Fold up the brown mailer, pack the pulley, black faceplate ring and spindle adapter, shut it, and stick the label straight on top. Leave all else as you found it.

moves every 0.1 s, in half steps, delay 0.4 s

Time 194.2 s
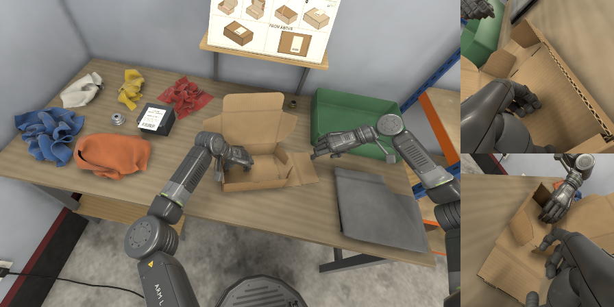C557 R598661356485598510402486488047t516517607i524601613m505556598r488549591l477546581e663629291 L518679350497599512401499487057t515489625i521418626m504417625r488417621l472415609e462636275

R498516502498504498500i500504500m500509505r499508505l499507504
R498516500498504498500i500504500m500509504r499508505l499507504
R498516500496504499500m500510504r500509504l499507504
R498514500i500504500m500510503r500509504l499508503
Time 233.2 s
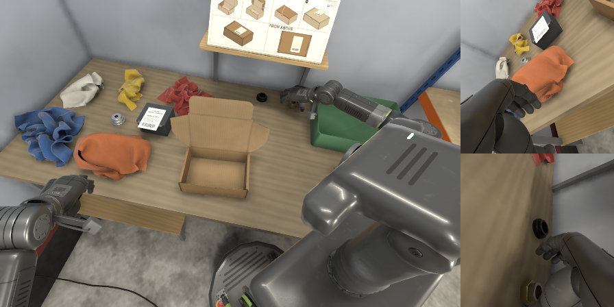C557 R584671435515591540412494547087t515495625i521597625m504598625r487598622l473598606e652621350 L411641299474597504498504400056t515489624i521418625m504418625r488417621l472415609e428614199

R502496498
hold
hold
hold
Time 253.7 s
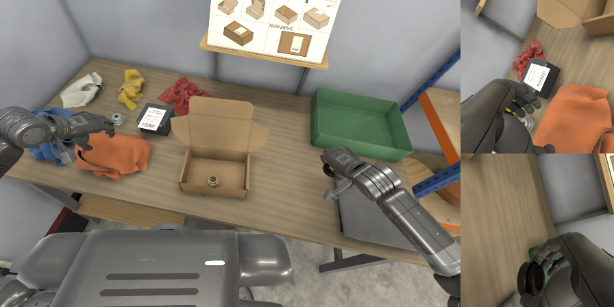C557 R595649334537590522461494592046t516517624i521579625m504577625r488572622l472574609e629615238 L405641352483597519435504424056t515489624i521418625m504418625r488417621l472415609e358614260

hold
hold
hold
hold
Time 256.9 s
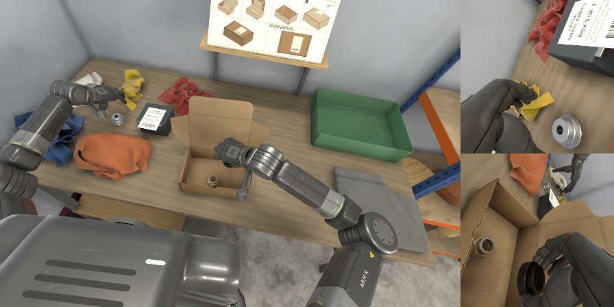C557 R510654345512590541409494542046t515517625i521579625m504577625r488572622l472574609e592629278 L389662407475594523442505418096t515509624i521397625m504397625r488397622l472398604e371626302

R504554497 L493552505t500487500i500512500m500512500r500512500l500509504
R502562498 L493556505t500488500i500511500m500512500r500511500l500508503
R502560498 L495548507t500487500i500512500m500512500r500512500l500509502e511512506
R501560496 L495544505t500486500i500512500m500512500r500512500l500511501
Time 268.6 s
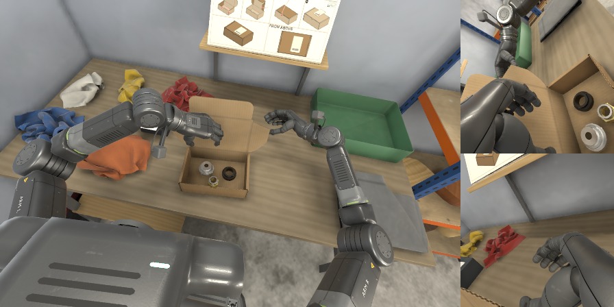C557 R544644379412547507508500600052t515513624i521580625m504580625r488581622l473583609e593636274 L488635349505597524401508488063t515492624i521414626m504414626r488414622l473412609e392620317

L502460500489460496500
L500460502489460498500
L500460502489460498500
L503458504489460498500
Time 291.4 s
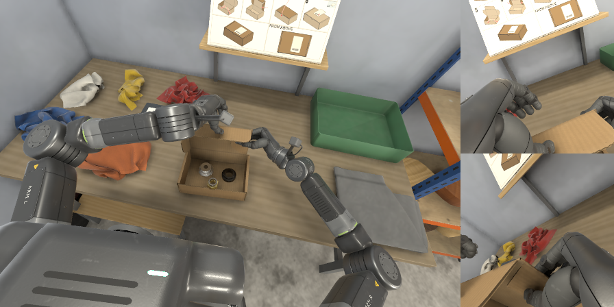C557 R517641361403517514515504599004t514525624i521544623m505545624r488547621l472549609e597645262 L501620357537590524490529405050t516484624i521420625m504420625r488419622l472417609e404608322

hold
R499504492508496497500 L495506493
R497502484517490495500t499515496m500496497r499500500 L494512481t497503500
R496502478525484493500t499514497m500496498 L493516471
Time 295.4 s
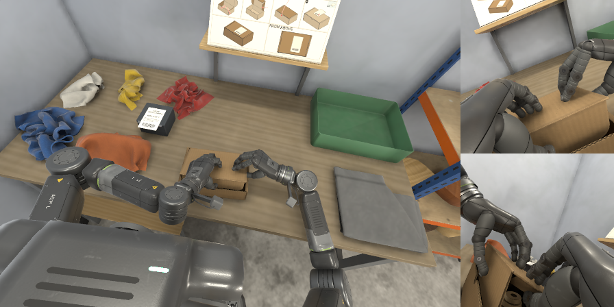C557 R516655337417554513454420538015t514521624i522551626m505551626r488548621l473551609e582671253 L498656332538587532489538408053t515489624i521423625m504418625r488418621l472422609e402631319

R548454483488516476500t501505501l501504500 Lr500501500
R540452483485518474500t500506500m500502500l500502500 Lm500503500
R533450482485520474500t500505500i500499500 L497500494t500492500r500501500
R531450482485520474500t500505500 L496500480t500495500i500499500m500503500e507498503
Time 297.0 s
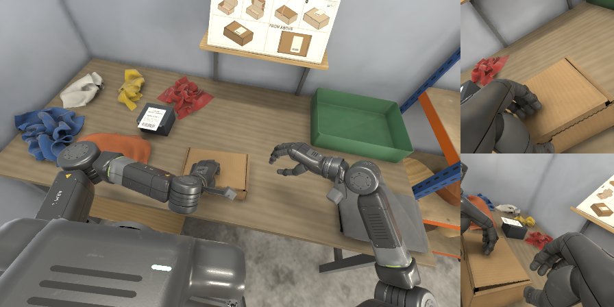C557 R544636330450585516442454567024t515527624i521566625m504566625r488566621l472568609e608641243 L497660327517598508489510401051t515486624i521420625m504421625r488419622l472417609e411628321

hold
L494494501t500497500i500503500m499503500r500503500l500504500
L482464511506500499500t500495500i500505500m500505500r500505500l500506500
L465434522512500498500m500505500r500505500l500506500
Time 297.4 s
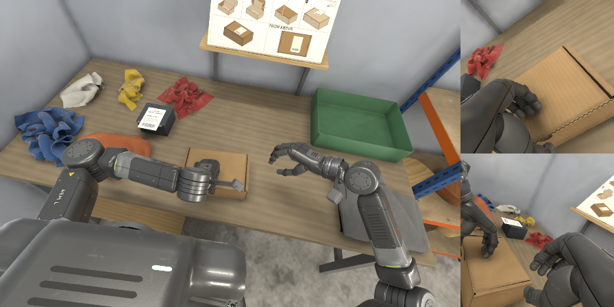C557 R544636330450585516442453567024t515527624i521566625m504566625r488566621l472568609e608641243 L496662327508600499490500400050t515486624i521420625m504422625r488419622l472417609e414626322

L440436539522502498500t500496500i500505500m500505500r500505500l500506500
L418462553528502499500t500496500i500505500r500505500e405476479
L404482564534502498500t500496500e386488466
L402490566534502498500t500498500i500501500e384496454
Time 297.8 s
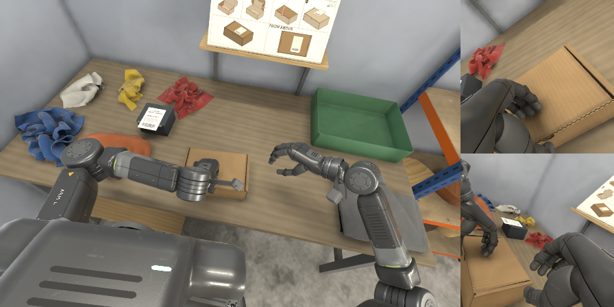C557 R544636330450585516442453567024t515527624i521566625m504566625r488566621l472568609e608641243 L495660328508600500490501400046t515484624i521422625m504424625r488422622l472421609e413625322

L404494564534502498500t501489498i500505499m500503499e388504445
L404492564534500498500t500498500i500501500m500501500e393504436
L404494564534500498500t500491498i500505499m500503499e400506429
L404494566534502498500t499504501i500498501m500499501e407506423
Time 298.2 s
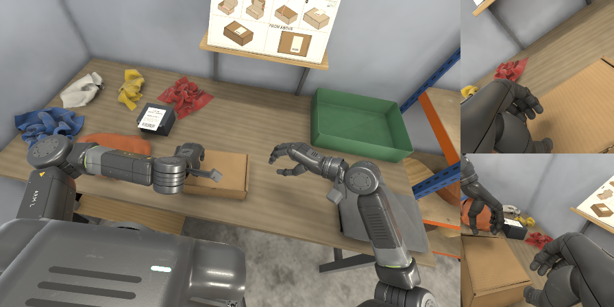C557 R544636330450585516442453567024t515527624i521566625m504566625r488566621l472568609e608641243 L481651339509598518489519402036t515479624i521428625m504429625r488428622l472426609e396619318

L406494564534502498500e417504421
L404496566536502498500e427502422
L404494566536502498500m500499500
L404496566534502498500
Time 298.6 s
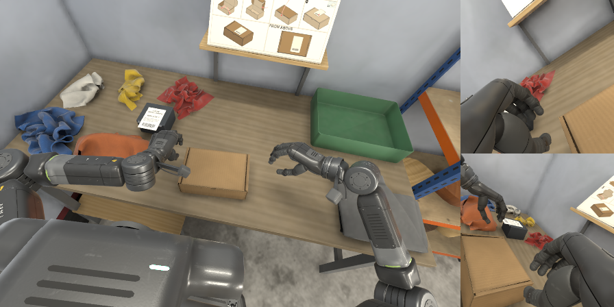C557 R544636330450585516442453567024t515528624i521566625m504566625r488566621l472568609e608641243 L464649351511592537489538408028t516474624i521431625m504430625r488428622l472427609e375620306

L406494566534500498500
L411494561532500498500
L444496539522502498500
L476496514
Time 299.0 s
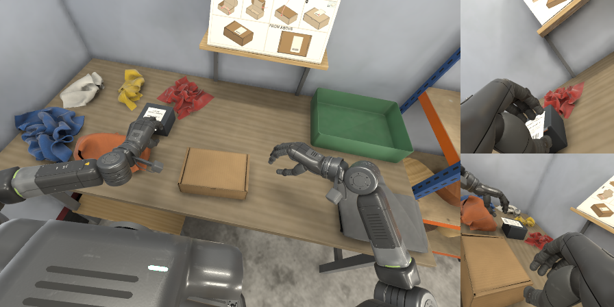C557 R544636330450585516442453567024t515528624i521566625m504566625r488566621l472568609e608641243 L446648365512581558488559420032t515476624i521429626m504430626r488428622l472427609e360621291

hold
hold
hold
hold
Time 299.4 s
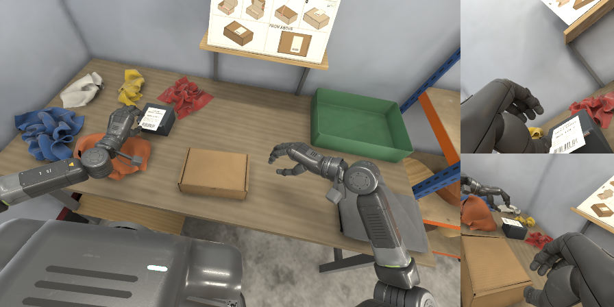C557 R544636330450585516442454567024t515527624i521566625m504566625r488566621l472568609e608641243 L426647379514565575488576436033t514477624i521429626m504429626r488428622l472427609e354621281

hold
hold
L502496498
hold
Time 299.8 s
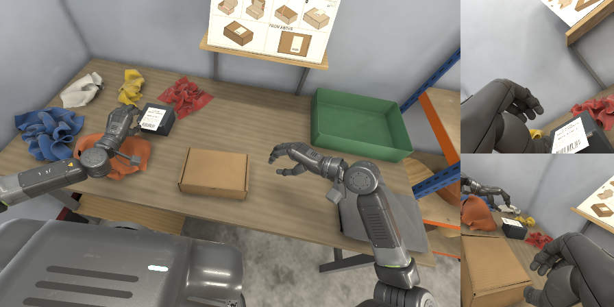C557 R544636330450585516442453567024t515528624i521566625m504566625r488566621l472568609e608641243 L426647379514564575488576437033t515477624i521429626m504429626r488428622l472427609e354621281

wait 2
L500524502
L501548506
L501566508e513520516
L502560510
L502550512
L504540513
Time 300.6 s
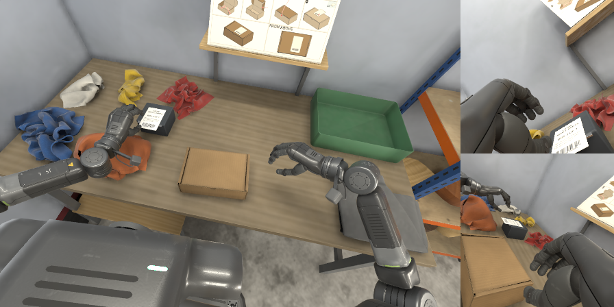C557 R544636330450585516442453567024t515527624i521566625m504566625r488566621l472568609e608641243 L426648379514564575488577437033t515477624i521429626m504429626r488428622l472427609e354622281

L504522520
L504510522
L503502516
hold
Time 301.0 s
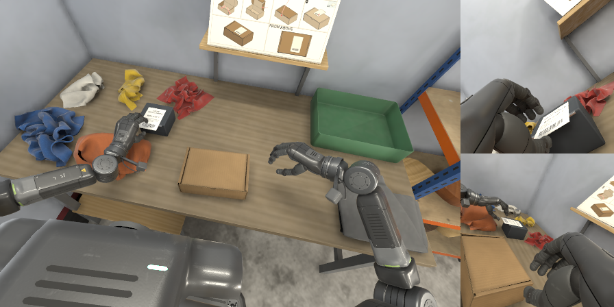C557 R544636330450585516442454567024t515527624i521566625m504566625r488566621l472568609e608641243 L427661382514564575488576437033t515477624i521429626m504429626r488428622l472427609e356626284

hold
hold
Lt500495500i500506500m500505500r500505500l500506500
hold
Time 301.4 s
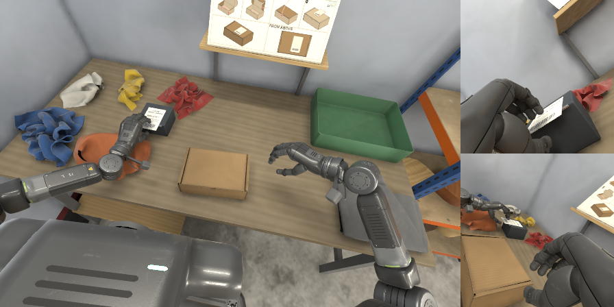C557 R544636330450585516442453567024t515527624i521566625m504566625r488566621l472568609e608641243 L428664386514564575488576437033t515477624i521429626m504429626r488428622l472427609e359629287

Lt500495500i500506500m500506500r500505500
Lt500495500i500506500m500506500r500505500l501505500
Lt500496500i500506500m500506500r500505500l501505500
Lt500496500i500507500m500506500r500505500l500505500
Lt500496500i500507500m500506500r500505500l500505500
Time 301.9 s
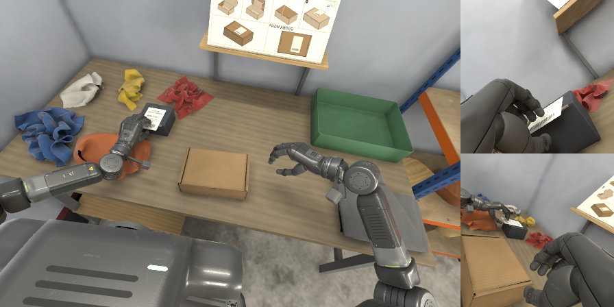C557 R544636330450585516442453567024t515527624i521566625m504566625r488566621l472568609e608641243 L428664386514564575488576437024t515473624i521434626m504433626r488433622l472432609e359629287

Lt500495500i500507500m500506500r500505500l500505500
Lt500495500i500504500m500506500r500505500l500505500
Lt500495500i500501499m500500499r500505500l500505500
Lt500494500m500500499r500505500l500505500
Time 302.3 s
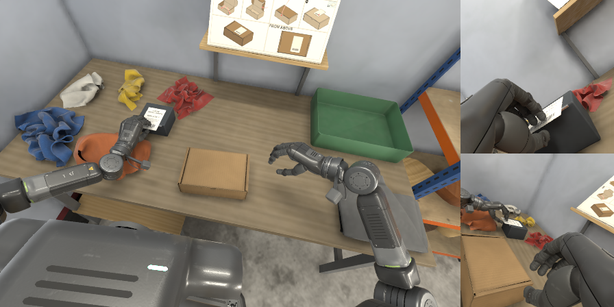C557 R544636330450585516442453567024t515527624i521566625m504566625r488566621l472568609e608641243 L428664386514564575488576437014t515469624i521440626m504439626r488438622l473437609e359629287

Lt501496498i500505498m500504498r500507500l500507500
Lt501493497i499509498m500506499r500508500l500507500
Lt501493497i499508498r500502499
Lr500502499
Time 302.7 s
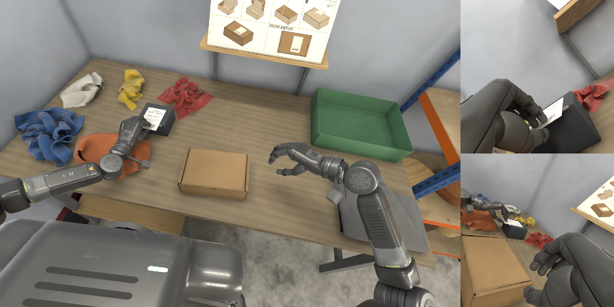C557 R544636330450585516442453567024t515527624i521566625m504566625r488566621l472568609e608641243 L428664386514564575488577437006t515465625i521444626m504443626r488444622l472443609e359629287

Lr500503499
Lr500501500
R500498498 Lt501491497i500505498m501504498r500502499
Lt501490497i500506498
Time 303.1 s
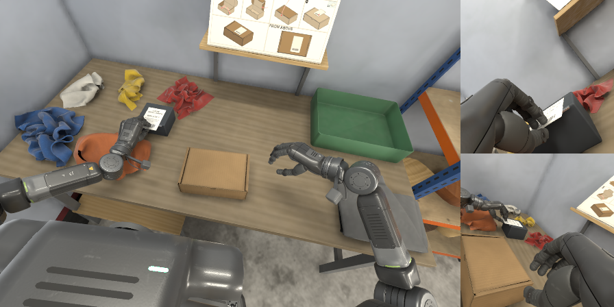C557 R544636330450585516442453567024t515528624i521566625m504566625r488566621l472568609e608641243 L428663386514564576488577437004t515465625i521447626m503445626r487449623l472450609e359629287

Lt501489497
Lt501488496i499507498m500505498
Lt501487496
Lt501486495i499508497r501503499
Lt502485495i500509496m500506497
Lt502484494
hold
L500498498
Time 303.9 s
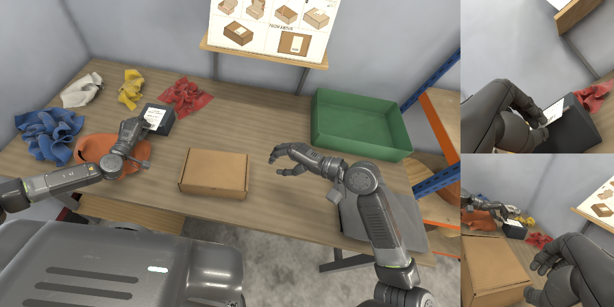C557 R544636330450585516442453567024t515528624i521566625m504566625r488566621l472568609e608641243 L428663386514564576488577437003t515464624i521448626m504445626r487449622l472451609e359629287

L500486498
L500476498
L500470498i498511496r501504498
L499462496
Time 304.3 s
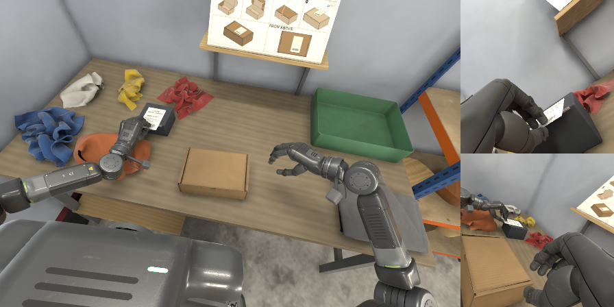C557 R544636330450585516442453567024t515528624i521566625m504566625r488566621l472568609e608641243 L428663386514564576488577438001t515463624i522448625m503446626r487449622l472451609e359629287

L501450494t501488496r500501499
L501440496
L500434500
L500432500e493472497
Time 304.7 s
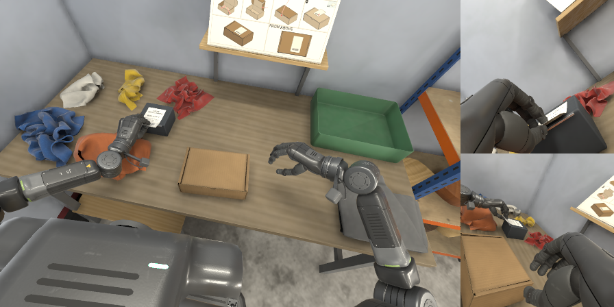C557 R544636330450585516442454567024t515527624i521566625m504566625r488566621l472568609e608641243 L428660386514564575488577437000t515460623i521448625m503448625r488451621l472451609e358627287

L500432498e493470497
L500446498
L500470498
hold
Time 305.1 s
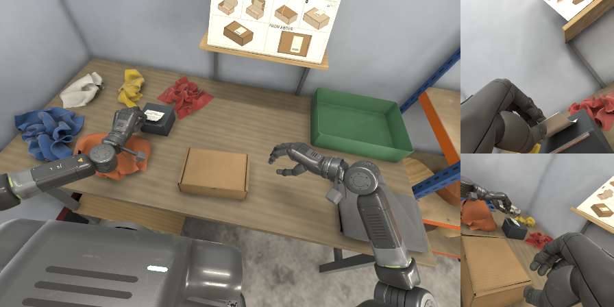C557 R544636330450585516442453567024t515527624i521566625m504566625r488566621l472568609e608641243 L428649386514564575488576437000t515459623i520449625m503448625r488452620l472451609e357623286

hold
R491502508501492492500t500497500i500503500m500503500r500503500l500503500 L532490474504498499500
R482506515499484484500t500492500i500508500m500508500r500508500l500508500 L566482450508498499500
R477508520500478480500 L588480435508498499500
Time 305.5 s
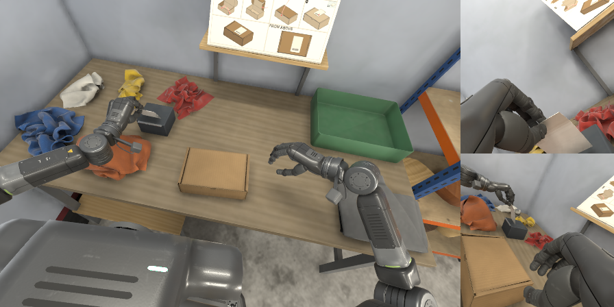C557 R544636330450585516442453567024t515527624i521566625m504566625r488566621l472568609e608641243 L428639386514564575488576437000t515459623i520449625m503448625r488452620l472451609e356619285

R477508520500478480500 L588480435508496499500
R477508520500480480500 L586484436508496501500e544518551
R477508520500480480500 L586488436508496499500t501490496i500511495e553520558
R477508520500478480500 L586494436508496499500e562528560
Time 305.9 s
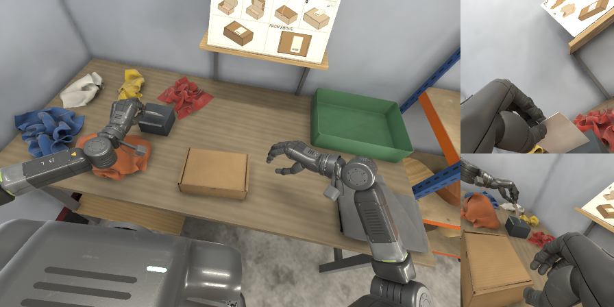C557 R542637331454588514437457564029t515525624i521568625m504569625r488569622l472571610e607641248 L434637381514563577489578438000t515459623i520449625m503448625r488452620l472451609e357620287

R477510520498478480500 L588498435508498499500e576536562
R477508520500478480500 L588500435508498499500e586538560
R477510520500480480500 L586502436510496498500e598540558
R475508521500480480500 L586506436508496499500e607542552
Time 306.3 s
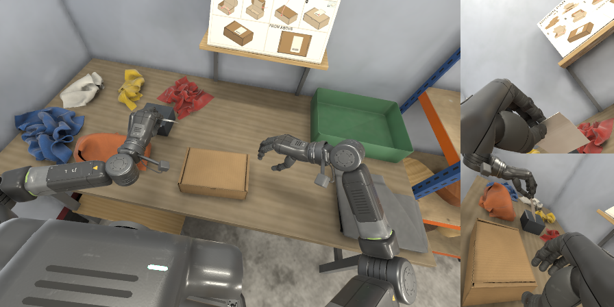C557 R539639335464593508424465555039t515520624i521574625m504574625r488574622l473576609e602639259 L449635371512559580491581442000t515459623i520449625m503448625r488452620l472451609e365624297

R475510521500478480500 L588508433508496501500e616544544
R475508519500478480500 L586512436508496501500e617558530
R477510518500478480500 L586514436510498498500e617582505
R477510518500480480500 L586520436508498499500e615602481
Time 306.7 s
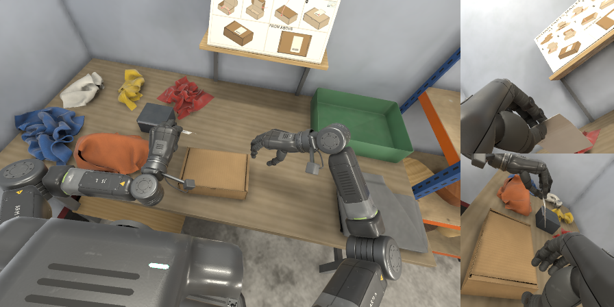C557 R534641340477597503411478541039t515520624i521574625m504574625r488574622l473576609e596636270 L468634357511553584493584447000t515460623i522450625m503447625r488452620l472451609e382631309

R477508518501480482500 L579520441508496499500e605600465
R484504511500488488500 L550512461e566564472
Le526528485
hold
